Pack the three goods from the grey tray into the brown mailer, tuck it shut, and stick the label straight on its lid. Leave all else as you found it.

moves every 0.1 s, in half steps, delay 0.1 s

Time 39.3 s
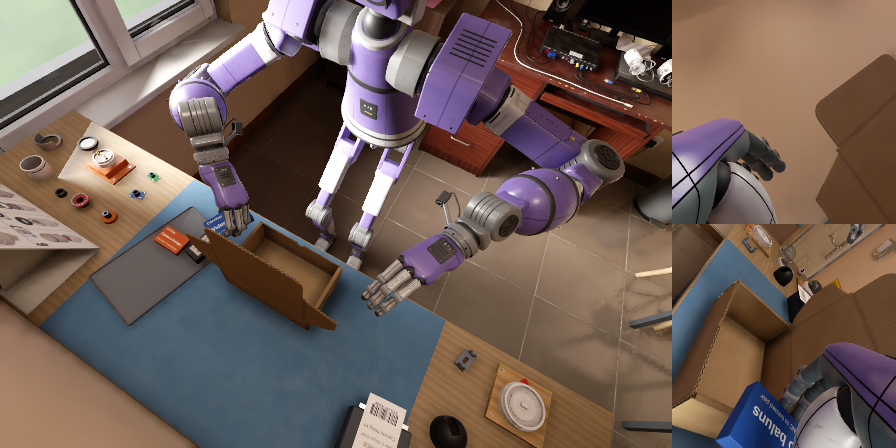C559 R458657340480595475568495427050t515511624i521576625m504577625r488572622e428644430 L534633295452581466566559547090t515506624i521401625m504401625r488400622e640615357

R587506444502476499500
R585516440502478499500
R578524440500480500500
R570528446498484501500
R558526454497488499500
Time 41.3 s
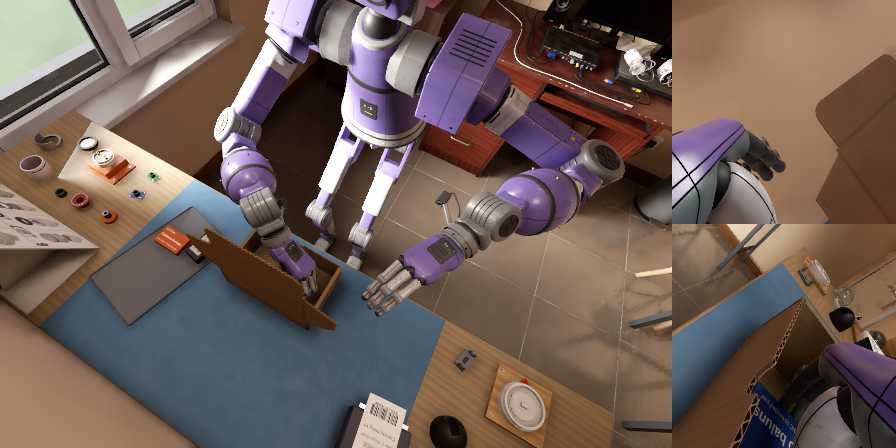C559 R493689317488595471587496450050t515511624i521576625m504577625r488572622e450655408 L534633295452581466566559547090t515506624i521401625m504401625r488400622e640615357

R500498500t499506500i500497500m500498500r500499500
R500496500t500501500i500499500m500499500r500500501
R500496500t500499500i500501500m500501500r500501500
R500494500t500499500i500502500m500502500r500502500
R500488500t500498500i500503500m500503500r500503499
R500478500t500498500i500503500m500503500r500504500
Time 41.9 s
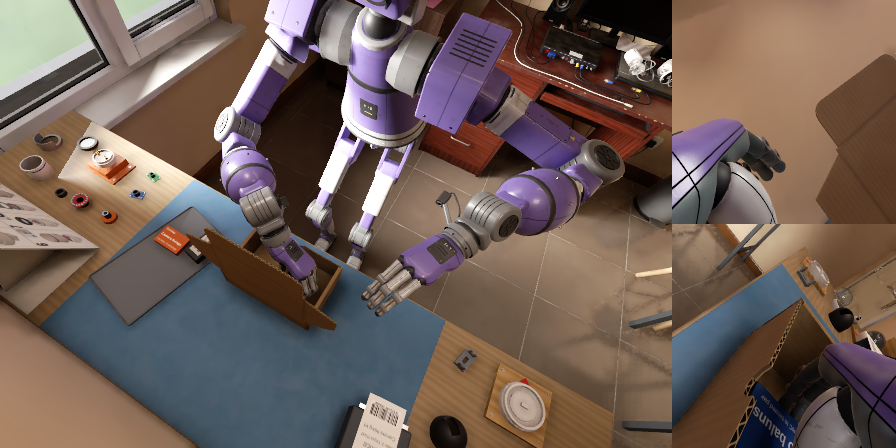C559 R493688317488595471586496450054t515509625i521578625m504578626r487573622e450655408 L534633295452581466566559547090t515506624i521401625m504401625r488400622e640615357

R500448500t500493500i500510500m500510500r500513500
R500416500t500489500i500514500m500514500r500520500
R497406502501504502500i500513500m500513500r500517500
R490408507500512500500t500496500r500510500
R471434522500532500500
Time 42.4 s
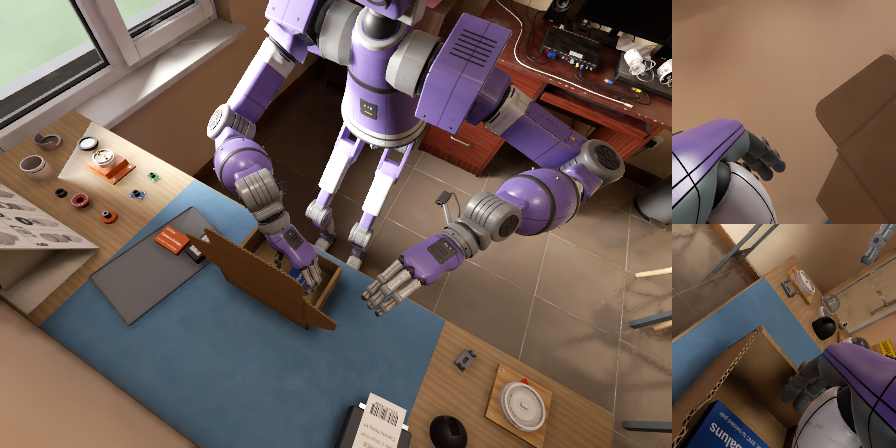C559 R492671317487595471586496449079t515499625i521592626m504592626r487592622e447650404 L534633295452581466566559547090t515506624i521401625m504401625r488400622e640615357

R449464539500550500500
R434486552499556498500
R425502557497554499500
R421512558498550501500
R418516557500548500500
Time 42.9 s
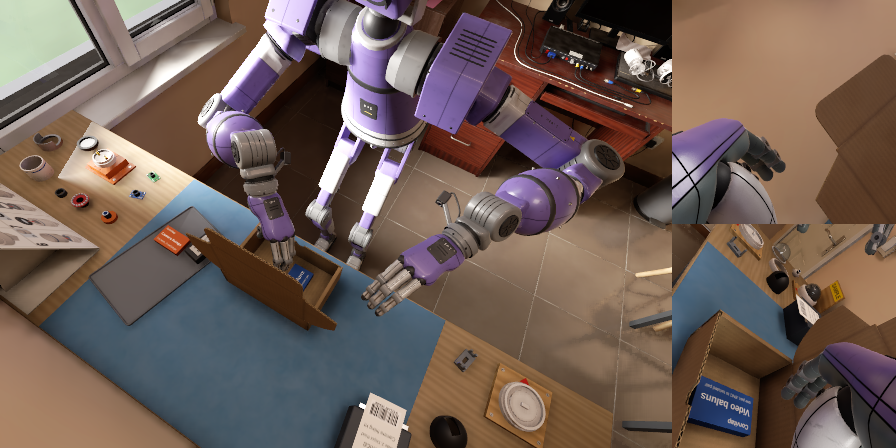C559 R477662328477595478557494418082t515498625i521595626m504595626r487596622e440650414 L534633295452581466566559547090t515506624i521401625m504401625r488400622e640615357

R414518555500548500500
R412522552500550500500
R411522543500548500500
R406524536500550500500
R404524526502552499500
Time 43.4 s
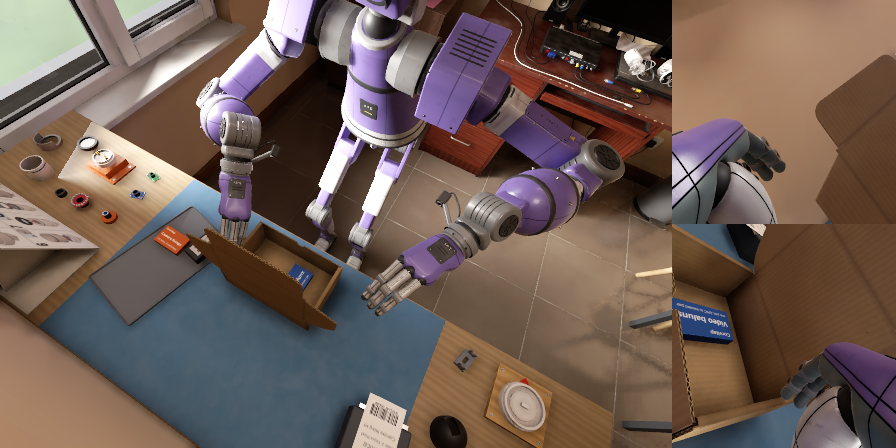C559 R453667343470595489514493401082t515498625i521595626m504595626r487596622e434653433 L534633295452581466566559547090t515506624i521401625m504401625r488400622e640615357

R404526514502550499500
R400530502503550501500
R399532493503550501500
R413526486503542501500
R430520485501534502500
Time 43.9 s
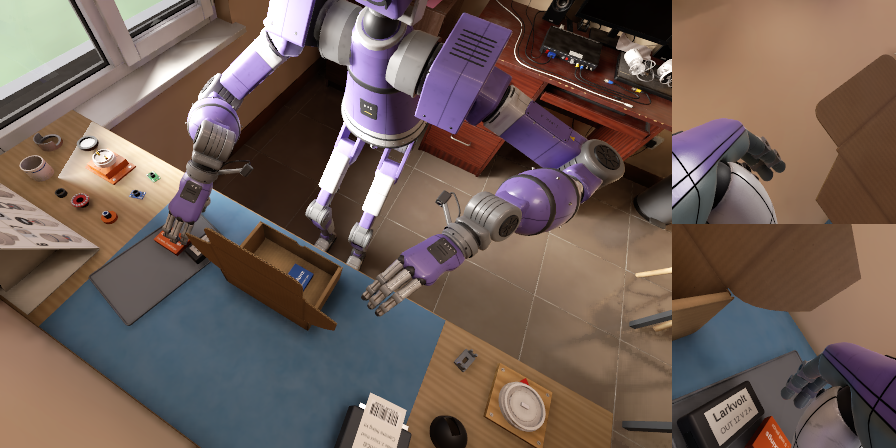C559 R426674346470595505466495406082t515498625i521595626m504595626r487596622e435654436 L534633295452581466566559547090t515506624i521401625m504401625r488400622e640615357

R448514487501524502500
R467510491500514500500
R484504494500506500500
hold
hold
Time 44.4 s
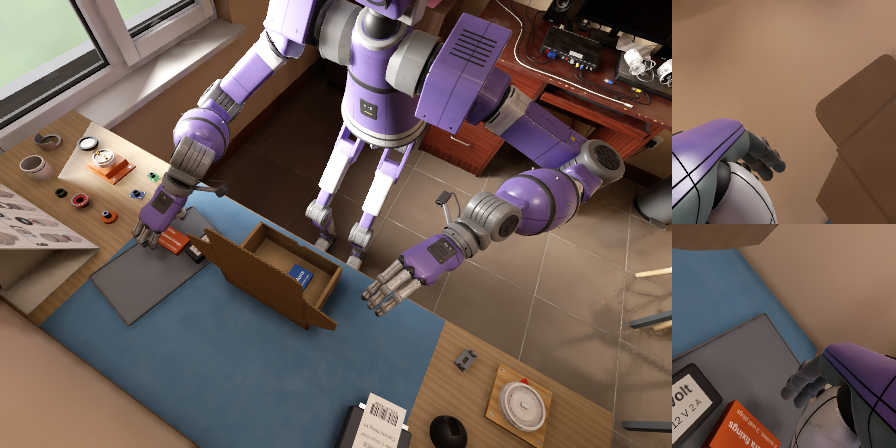C559 R414678344472595512448496415082t515498625i521595626m504595626r487596622e436654431 L534633295452581466566559547090t515506624i521401625m504401625r488400622e640615357

hold
hold
R502524499t500501500i500498500m500498500r500498500
R501548497t500507500i500492500m500492500r500493500
R499552498t500510500i500489500m500489500r500489500
R500540500t500510500i500489500m500488500r500489500
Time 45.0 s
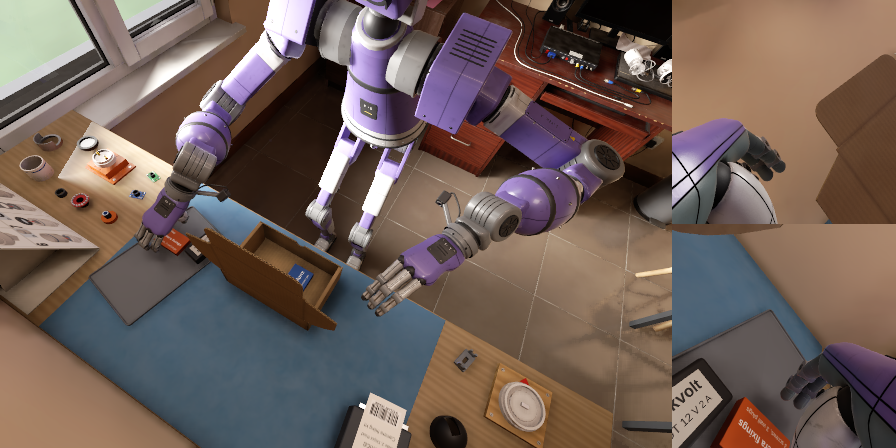C559 R414683343472595512448496415077t515500625i521592626m504592626r487593622e437655431 L534633295452581466566559547090t515506624i521401625m504401625r488400622e640615357

R500522500t500510500i500489500m500488500r500489500
Rt500509500i500489500m500489500r500489500
Rt500509500i500495500m500494500r500495500
Rt500498500m500499500r500494500
Rt501503499i500498499m500499499r500495500
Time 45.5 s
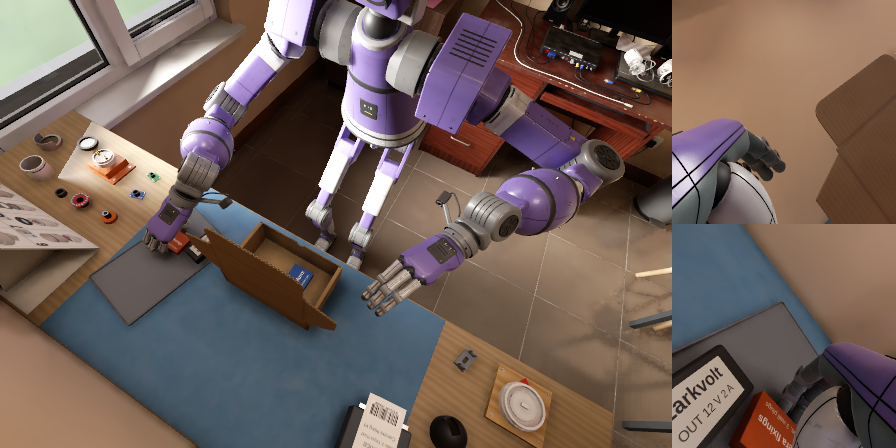C559 R414688343472595512448496415048t515513625i521576626m504576626r487576622e438657432 L534633295452581466566559547090t515506624i521401625m504401625r488400622e640615357

Rt501507499i500495499m500497499
Rt501510499i499494499m500497499
hold
Rt500512499i500492499m500494499r500497500
hold
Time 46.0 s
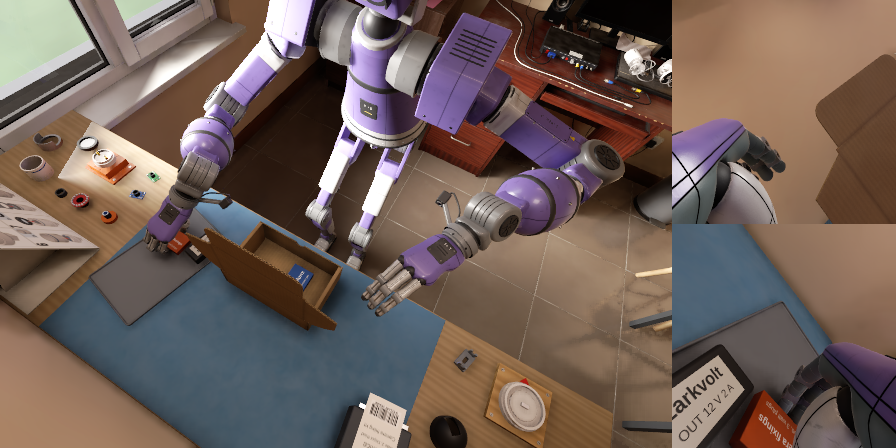C559 R414688343472595512448496415046t515514624i521575625m504576625r488571622e438657432 L534633295452581466566559547090t515506624i521401625m504401625r488400622e640615357

R500494500r500497500
R503466501e488488496
R508436502500498500500e481480493
R533428507500486500500
R563436508500472500500
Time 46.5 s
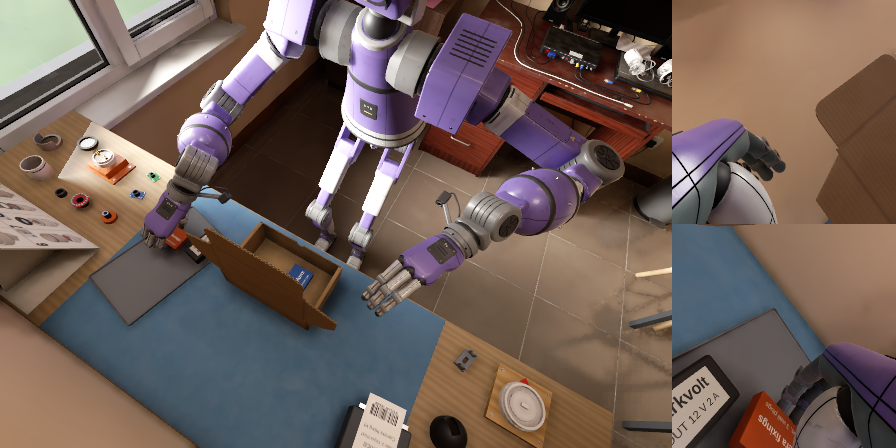C559 R414681344472595512449495414046t515514625i521574625m504575625r488568622e436655432 L534633295452581466566559547090t515506624i521401625m504401625r488400622e640615357

R584446511500460500500
R595454509500454500500
R602462504500448500500
R604468500502446499500
R604474493502444499500
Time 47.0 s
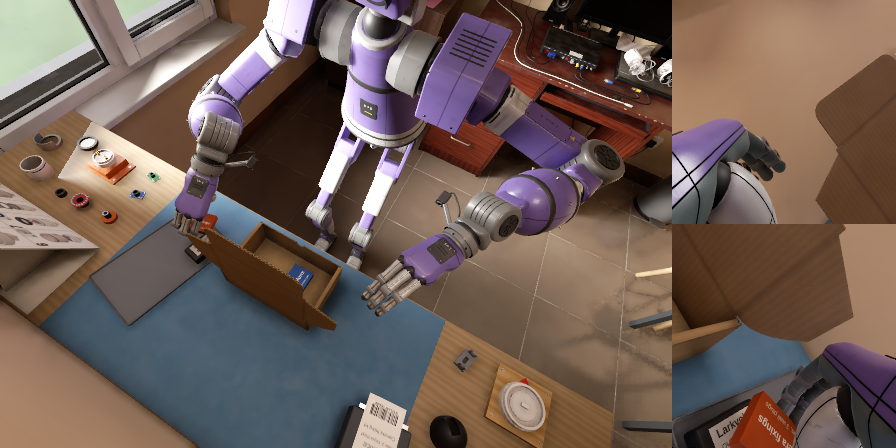C559 R437667345469595500484495401046t515514625i521574625m504574625r488568622e434653434 L534633295452581466566559547090t515506624i521401625m504401625r488400622e640615357

R604476486500440500500
R604480479500440500500
R603482470501440497500
R598490459501440497500
R592498448500442500500
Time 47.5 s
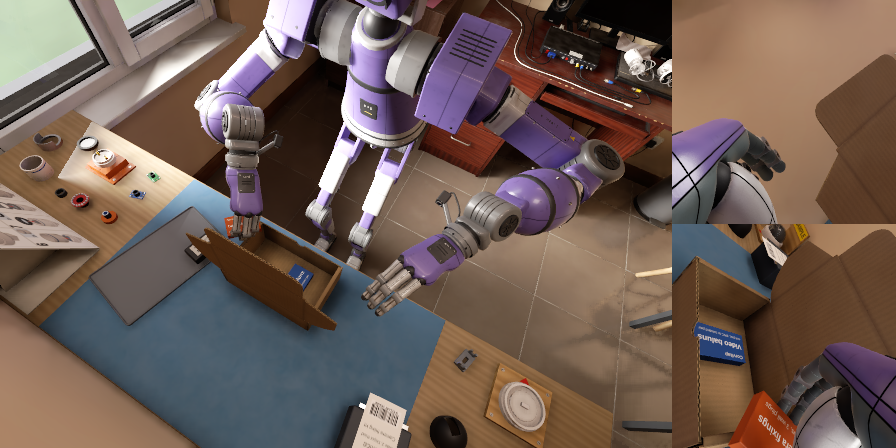C559 R465661341473595484538496408046t515514625i521574625m504574625r488568622e435652426 L534633295452581466566559547090t515506624i521401625m504401625r488400622e640615357

R586506438500444500500
R577514432501446497500
R561518433501454497500
R548518439499462498500
R534516453499474498500
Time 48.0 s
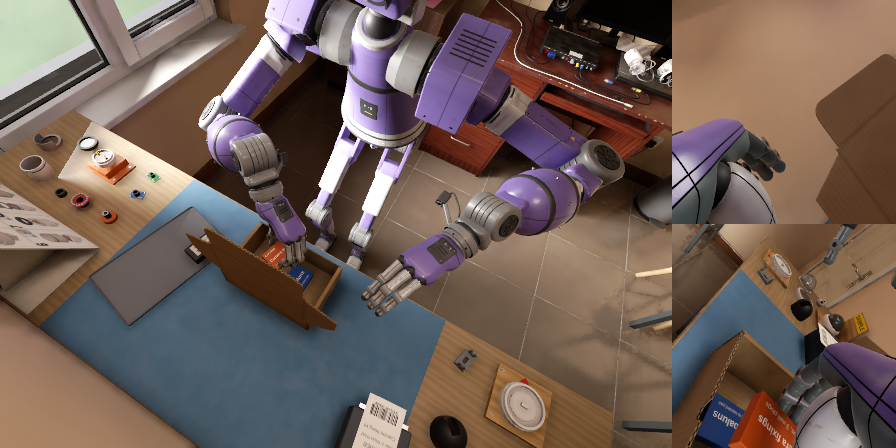C559 R487663324484595474578496437046t515514625i521574625m504574625r488568622e443649408 L534633295452581466566559547090t515506624i521401625m504401625r488400622e640615357

R522510468499482498500
R510504483
R504502495
hold
hold
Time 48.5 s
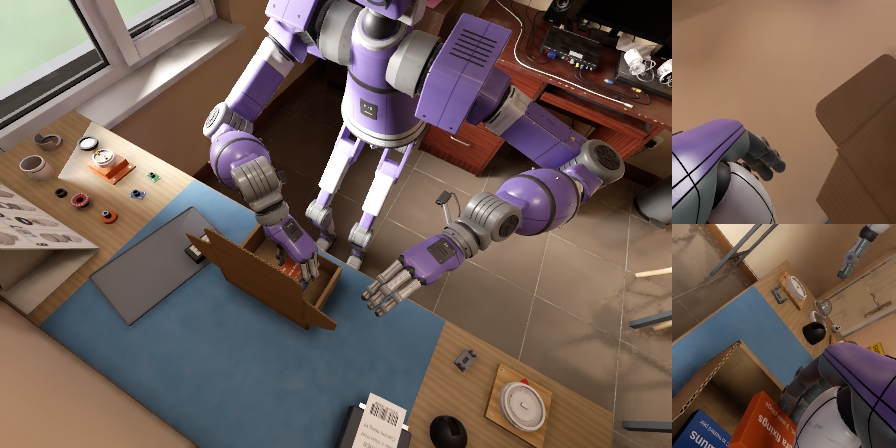C559 R492665317488595472586495449046t515514625i521574625m504574625r488568622e446647401 L534633295452581466566559547090t515506624i521401625m504401625r488400622e640615357

R500534500
R500568500
R498576501
R500564500
R500552500
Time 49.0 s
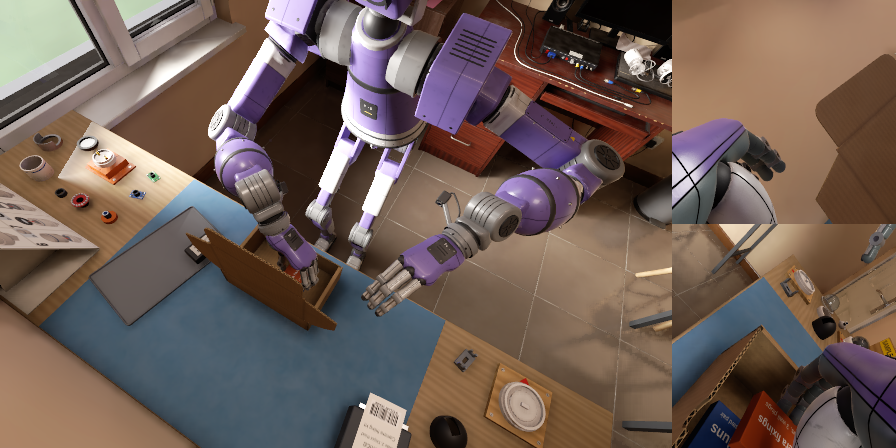C559 R492676317488595472586495449046t515514625i521574625m504574625r488568622e448652405 L534633295452581466566559547090t515506624i521401625m504401625r488400622e640615357

R500536500
R500518500
hold
R500500500
hold
Rt500509499i499495499m500497499
R500498500t500503500i500498500m500499500
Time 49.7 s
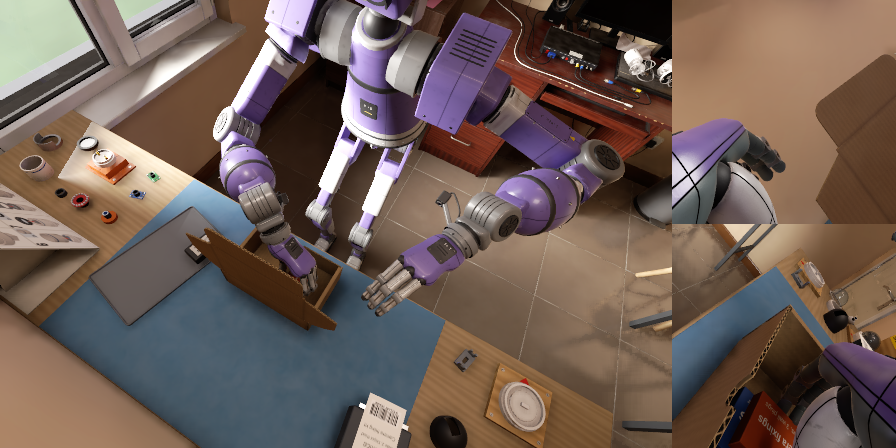C559 R493685317488595471586495449046t515514625i521574625m504575625r488568622e449655407 L534633295452581466566559547090t515506624i521401625m504401625r488400622e640615357

R500496500t500499500i500501500m500501500r500501500
R500496500t500499500i500501500m500501500r500502500
R500496500t500498500i500502500m500502500r500503500
R500490500t500498500i500502500m500503500r500503500
R500480500t500495500i500507500m500507500r500507500
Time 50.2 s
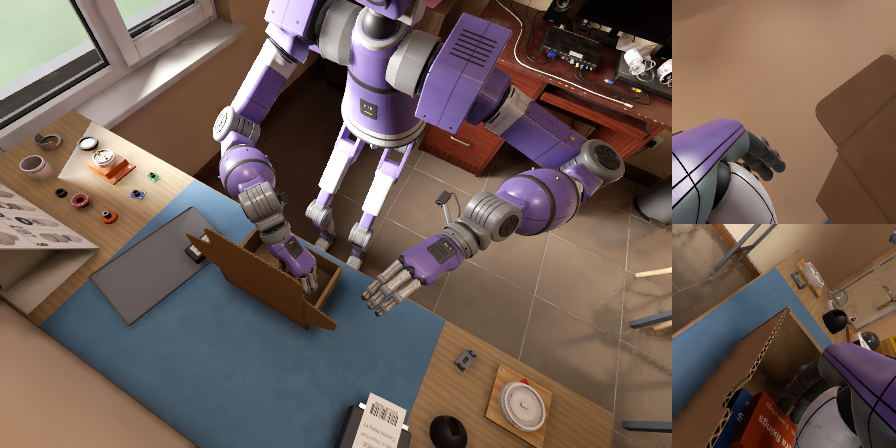C559 R493684317488595471586495449050t515512625i521576625m504577626r487570622e449654407 L534633295452581466566559547090t515506624i521401625m504401625r488400622e640615357

R500452500t500491500i500512500m500512500r500516500
R498426501t500488500i500515500m500514500r500517501
R487418506500502500500t500493500r500515500
R474428515500504500500r500510499
R448458527499506498500r500505499
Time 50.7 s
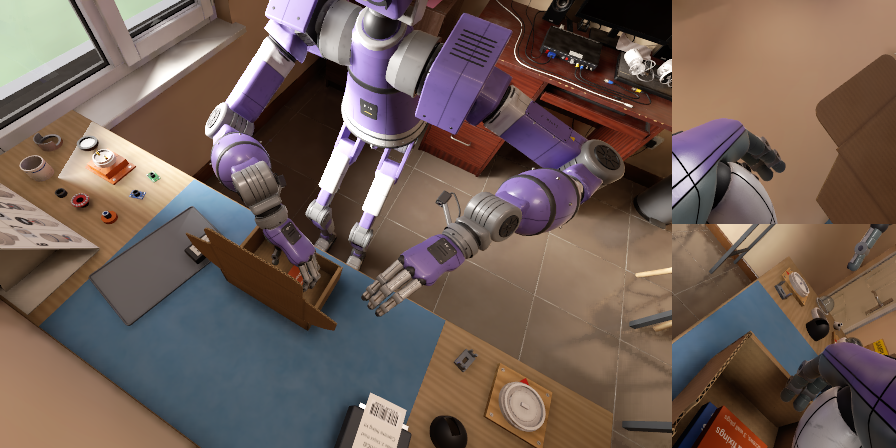C559 R491667318488595471585495448078t514500625i521592625m504592626r487590623e446649404 L534633295452581466566559547090t515506624i521401625m504401625r488400622e640615357

R425484538499506498500
R414498543500506500500
R414498543500506500500
R412500545499506498500
R415502542499506498500
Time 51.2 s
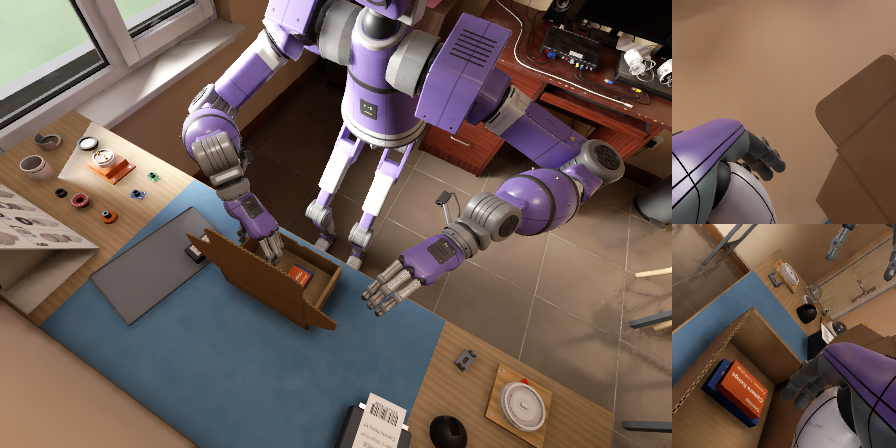C559 R469663328487595471582494443078t514500625i521593625m504593626r487594622e435647417 L534633295452581466566559547090t515506624i521401625m504401625r488400622e640615357

R412508545500506500500
R415516542503506501500
R416528537503506501500
R419538530501508502500
R433544516501508502500
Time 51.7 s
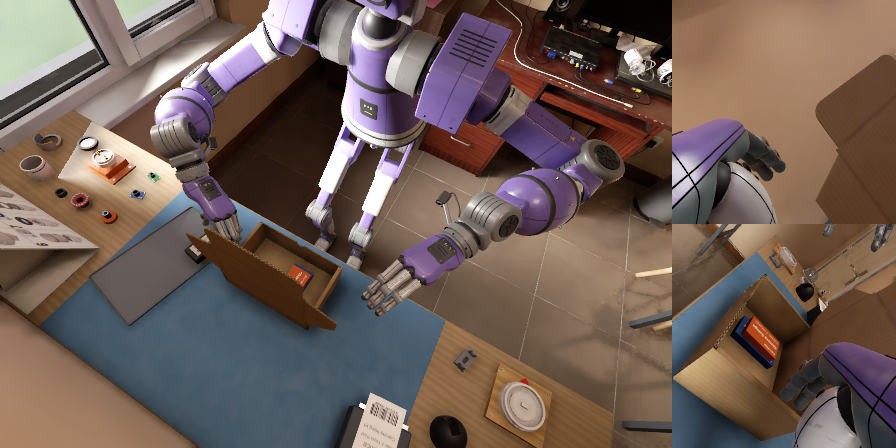C559 R446668340486595472579494439078t514500625i521593625m504593626r487594622e427644434 L534633295452581466566559547090t515506624i521401625m504401625r488400622e640615357

R449544503503506501500
R463534498503506501500
R474524498501504502500
R487512499
hold
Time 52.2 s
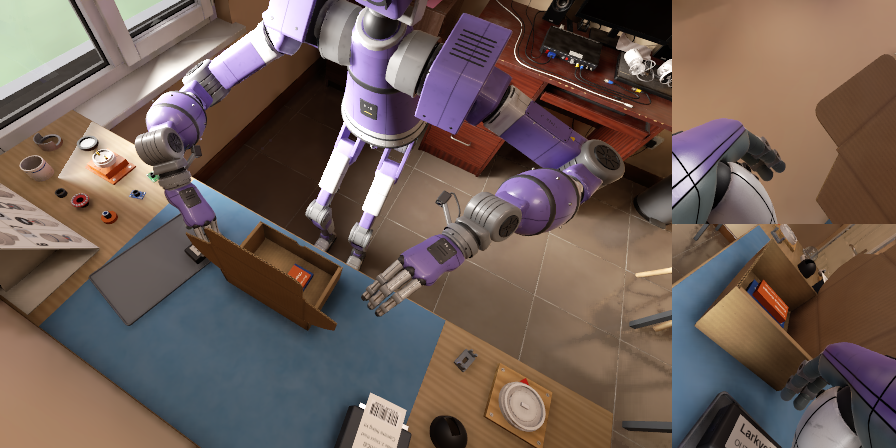C559 R434677341484595474576495435078t514500625i521593625m504593626r487594622e427645438 L534633295452581466566559547090t515506624i521401625m504401625r488400622e640615357

hold
R500524500t501501500i500497500m500498500r500498500
R499546503t501507500i500491500m500492500r500492500
R499550503t500510500i500488500m500488500r500488500
R500540500t500510500i500488500m500488500r500488500
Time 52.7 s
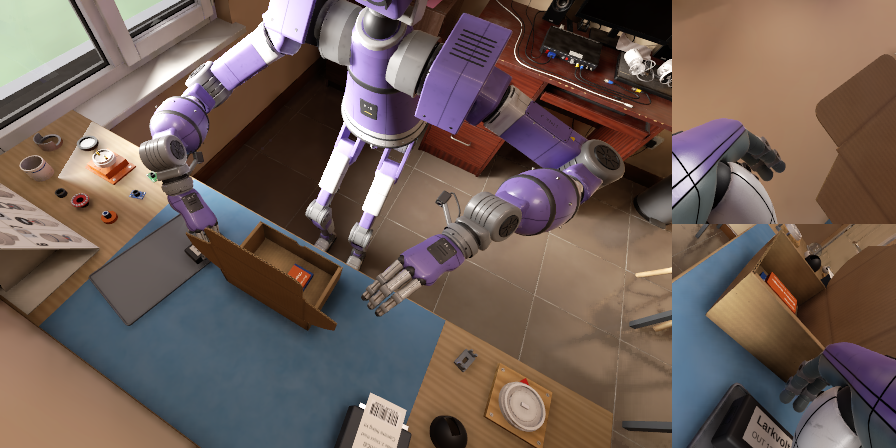C559 R434683341484595474576495435069t515504625i521587625m504588626r487589622e428647439 L534633295452581466566559547090t515506624i521401625m504401625r488400622e640615357

R500524500t500510500i500488500m500488500r500488500
R500508500t500509500i500493500m500493500r500490500
Rt500509500i500495500m500494500r500495500
Rt500500499m500498500r500496500
Rt500503499i500496499m500498499r500498499
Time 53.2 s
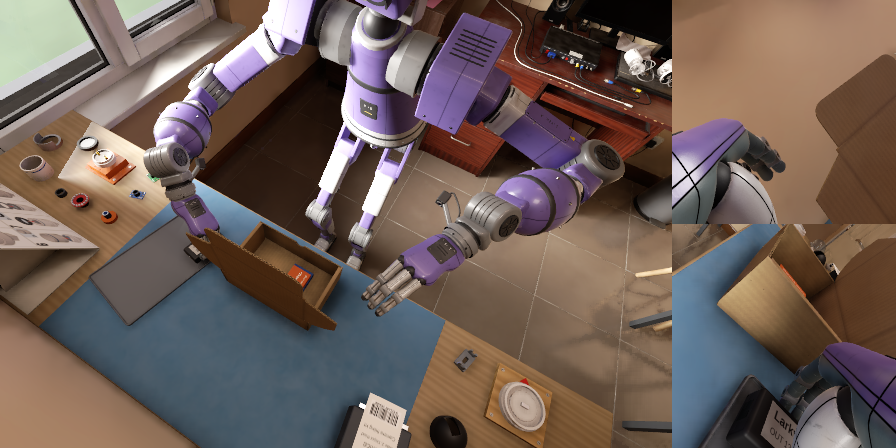C559 R434688341484595474576495435044t515516625i521574625m504575626r487575622e430649439 L534633295452581466566559547090t515506624i521401625m504401625r488400622e640615357

Rt501508499i500494499m500497499
Rt501511499m500497499r500498500
Rt500512498i500494499m500495499r500499500
Rt500512498i499493499
Rr500498500
R500494500
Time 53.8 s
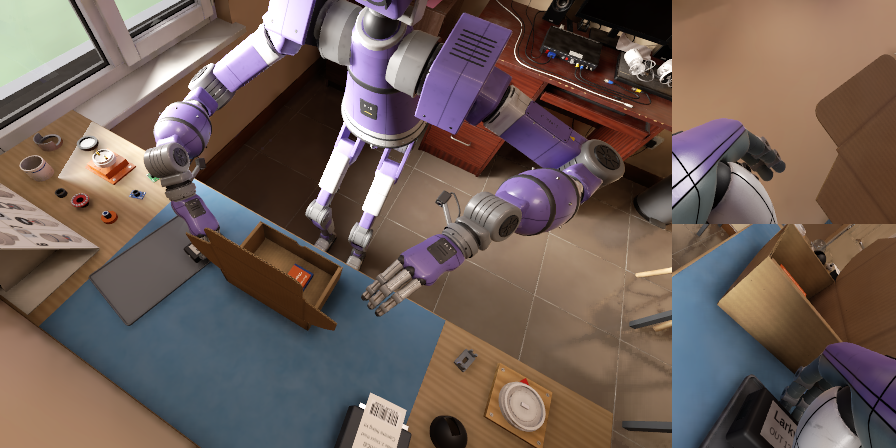C559 R434688341484595474576495435042t515516624i521572625m504573625r487574622e430649439 L534633295452581466566559547090t515506624i521401625m504401625r488400622e640615357

R500470500
R500446500 L497498499
R504452502500498500500 L490494499e496472486
R508470502500496500500 L483490499e494458480
R508480502 L479490502502502499500e491468479
